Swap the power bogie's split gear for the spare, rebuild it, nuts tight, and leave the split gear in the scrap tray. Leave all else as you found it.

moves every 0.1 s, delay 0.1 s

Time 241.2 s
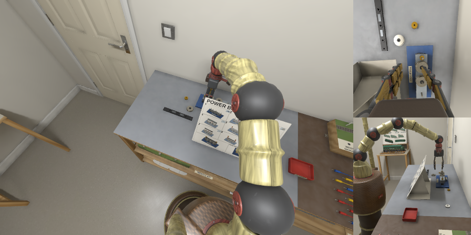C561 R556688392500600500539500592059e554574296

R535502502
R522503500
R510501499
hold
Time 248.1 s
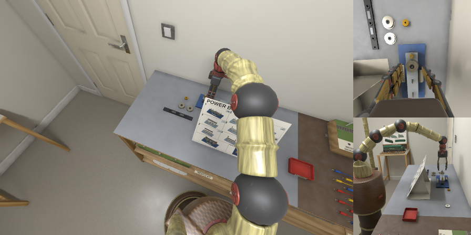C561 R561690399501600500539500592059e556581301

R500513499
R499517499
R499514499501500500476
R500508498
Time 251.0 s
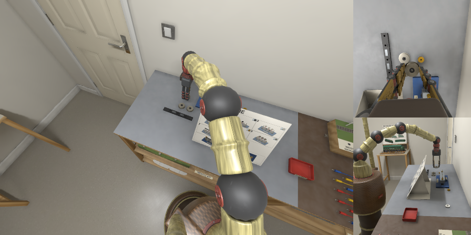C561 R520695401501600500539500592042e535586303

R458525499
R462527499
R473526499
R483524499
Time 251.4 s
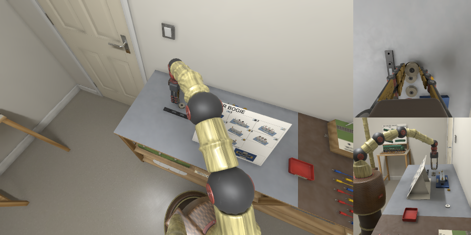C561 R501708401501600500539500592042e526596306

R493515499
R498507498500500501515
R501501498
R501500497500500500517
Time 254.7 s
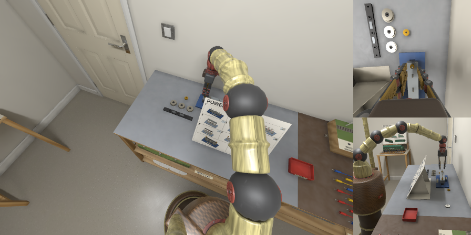C561 R552690403501600500539500592030e551584303

R500513498
R500518498
R500516499501500500479
R500510499
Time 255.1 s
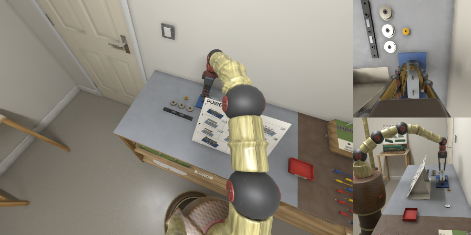C561 R552695403501600499539500592030e551587304

R500503498
hold
hold
hold
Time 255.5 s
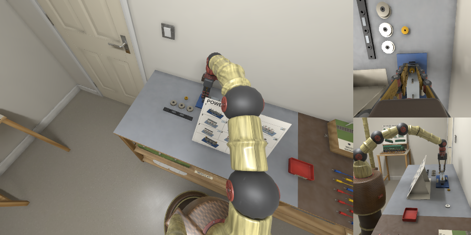C561 R552699403501600500539500592026e551588305

R500498499500500500493
hold
hold
R500498498
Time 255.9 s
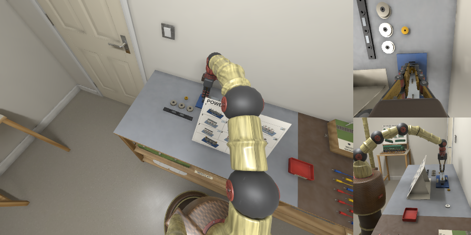C561 R552698403501600500539500592014e551588305

hold
hold
R500491498
R500483498
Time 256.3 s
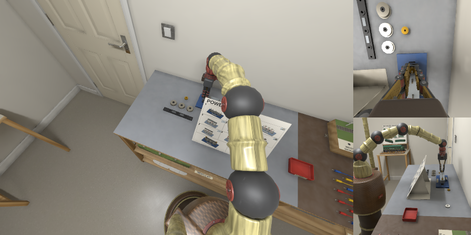C561 R552698403501600500539500592014e551588305

R500475498
R499474498
R494479501
R487490504
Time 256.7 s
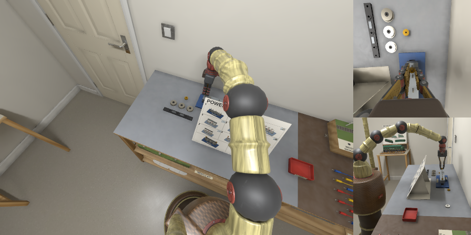C561 R552689403501600500539499592014e551584303

R479513507
R473531511
R470544511
R472545510
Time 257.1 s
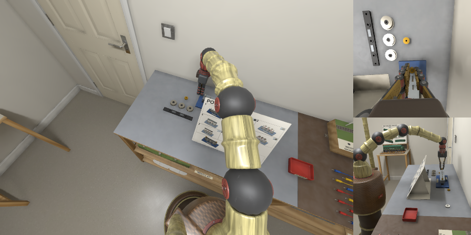C561 R544695407501600499539500592014e547591307

R479540506
R487532503
R494520501
R498510499501500500515
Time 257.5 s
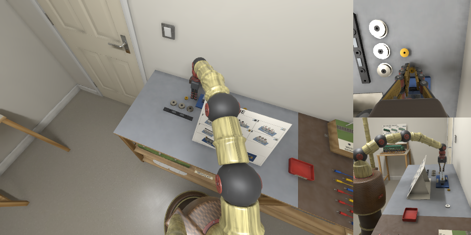C561 R535713410501600499539500592014e543604311

R499502498
R500500497500500500517
R500499498
hold
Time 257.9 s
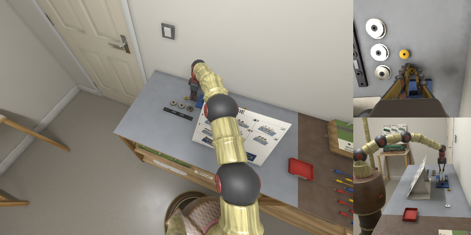C561 R535715410501600500539500592014e542606312

hold
hold
hold
hold
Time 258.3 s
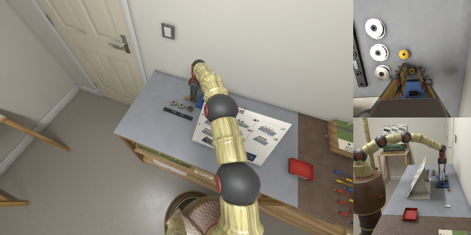C561 R535716410501600500539500592031e542607312

hold
R500488498
R501476497
R506461496
R514454492
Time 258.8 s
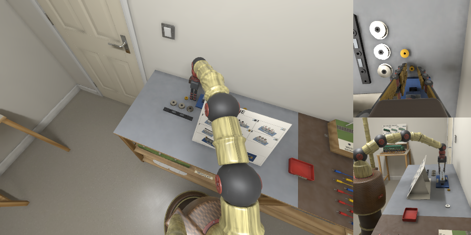C561 R535710410501600500539500592031e542604311

R526456487
R536464482
R543473480
R546479479
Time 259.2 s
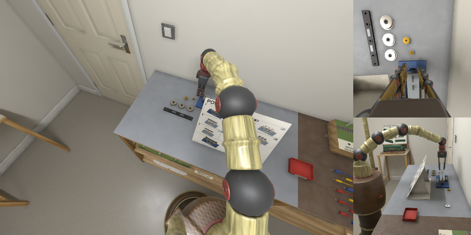C561 R545695406501600500539499592031e548589306

R548485478
R548487478500500500500
R549488477
R549489477
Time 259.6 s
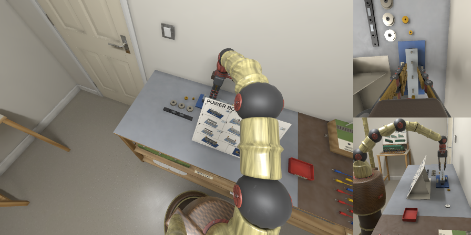C561 R567688397500600501539499592031e557579299

R549490477
R548493477
R545498479
R539503482
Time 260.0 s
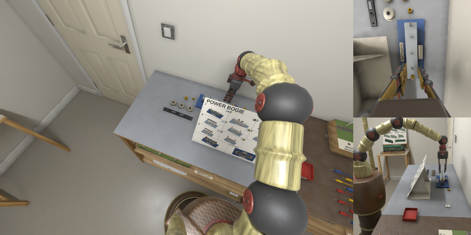C561 R585686389500600500539500592031e567573294

R526508487
R513510493
R504507496
hold
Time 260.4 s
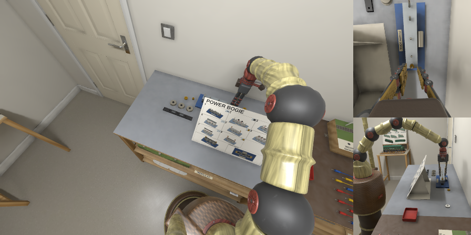C561 R596690384500600500539500592031e572573292

hold
hold
R500505498
R500513499
